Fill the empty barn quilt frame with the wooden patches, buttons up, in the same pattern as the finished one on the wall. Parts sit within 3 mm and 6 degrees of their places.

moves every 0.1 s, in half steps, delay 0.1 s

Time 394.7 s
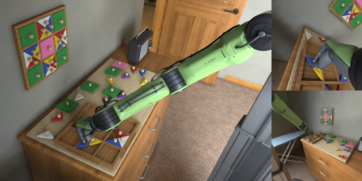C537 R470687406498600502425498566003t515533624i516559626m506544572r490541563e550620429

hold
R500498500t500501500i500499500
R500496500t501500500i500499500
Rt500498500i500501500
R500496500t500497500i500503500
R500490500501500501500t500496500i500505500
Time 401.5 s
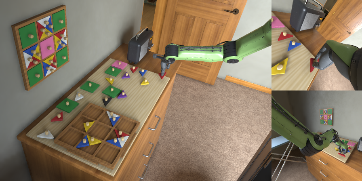C537 R560682537501600503512497599004t515532624i516558625m506544572r490540564e629620498

R503484494499536501500
R503488492499538501500
R504492490499536501500
R506494489499536501500
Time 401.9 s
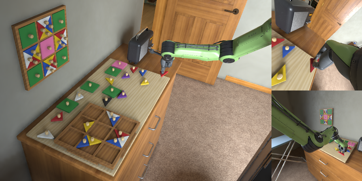C537 R560678536500600503537498593004t515532624i516558625m506544572r490540564e624619497

R506496486500536500500
R504496484500536500500
R504498484499536499500
R504500482500534497500
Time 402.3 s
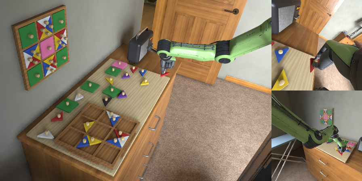C537 R561678532501600502562498579004t515532624i516558625m506544572r490540564e616619494

R503500483500528497500
R503498486501520499500
R503498492501514499500
R503500494501510499500
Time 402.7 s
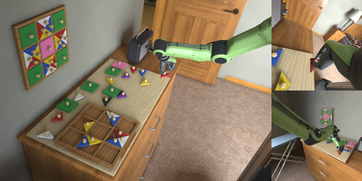C537 R562677530502600502573497569004t515532624i516558625m506544572r490540564e613618492

hold
R500500497
hold
hold
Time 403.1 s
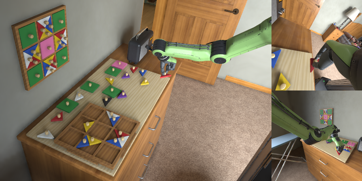C537 R562677529502600502575497566004t515532624i516558625m506544572r490540564e612618491

hold
B502500506
R500500500500500500500 B504500516
B507500529
B510500540
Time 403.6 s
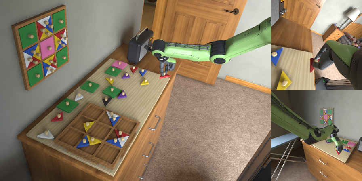C537 R560677527502600502574497567004t515532624i516558625m506544572r490540564e610618490

R496500496 B514501551
B516501560
B518501567
B519501573
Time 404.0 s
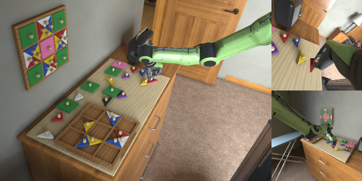C537 R538678510502600502564497577004t515532624i516558625m506544572r490540564e593618480

B520501579
R500498497500498500500 B521502582
B522502584
B522502582
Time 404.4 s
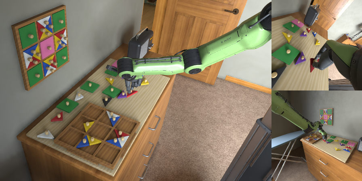C537 R511678477501600503545497589004t515532624i516558625m506544572r490540564e571618460

B521502579
B520502575
B518501570
B516501562
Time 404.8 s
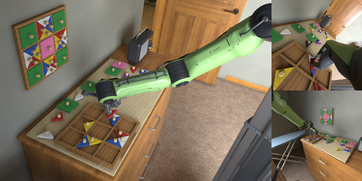C537 R490678436501600503523497597004t515532624i516558625m506544572r490540564e553618434

B514501554
B511501544
R500500503 B508501532
B505501521
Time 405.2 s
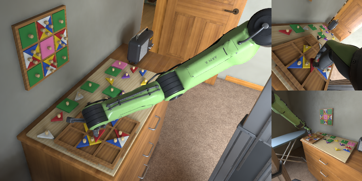C537 R482677407500600503507497600004t515532624i516558625m506544572r490540564e544618415

hold
R500500503500502500500
hold
hold
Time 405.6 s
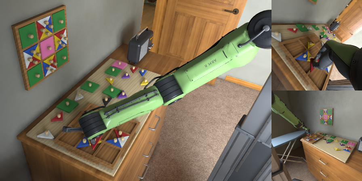C537 R480678400500600503504497600004t515532624i516558625m506544572r490540564e543618410

hold
R500506503500502500500 B500500500
R500512506501504501500
R501516504499504501500
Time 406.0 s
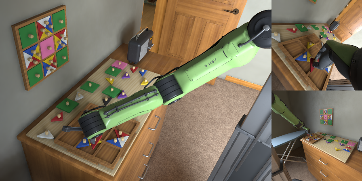C537 R480678401500600503505497600004t515532624i516558625m506544572r490540564e542618410

R501516501
R500510500
R500504500
hold
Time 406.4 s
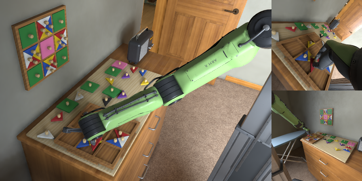C537 R480681401500600503507497600004t515532624i516558625m506544572r490540564e543618409

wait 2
R500508497499498501500
R500518494496498504500
R501522496
R499522499
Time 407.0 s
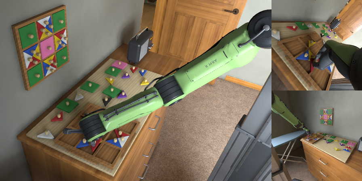C537 R480683401499600502506498600004t515532624i516558625m506544572r490540564e543619409

R500518500497500500500
R503516500
hold
R501504501
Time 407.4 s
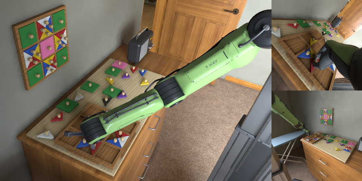C537 R481687401498600500506500600004t515532624i516558625m506544572r490540564e544619408

hold
hold
R501500499
hold
